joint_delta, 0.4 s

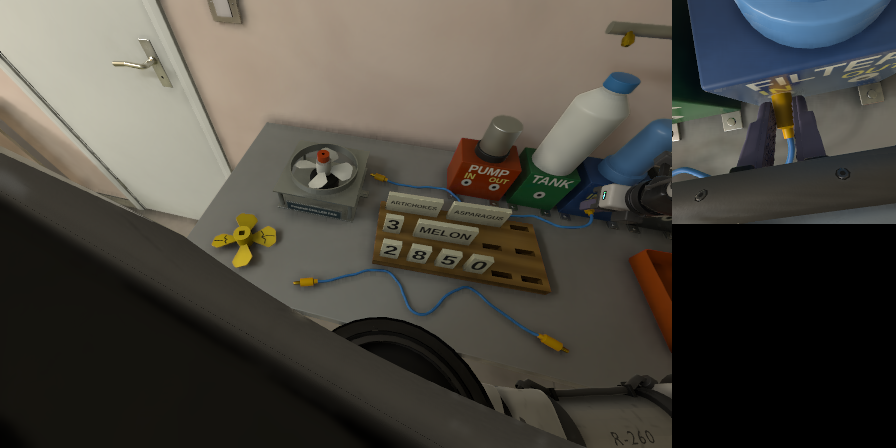R joints 69 88 -89 67 -83 58 -17, 877 -346 59, 53 12 -84, 21 -98 0, 16. Torso joints 637. Base. Camera 234 32 558, 52 26 -81, 44 -90 0

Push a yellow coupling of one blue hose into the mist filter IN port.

R488492506483501483491484 B500500500
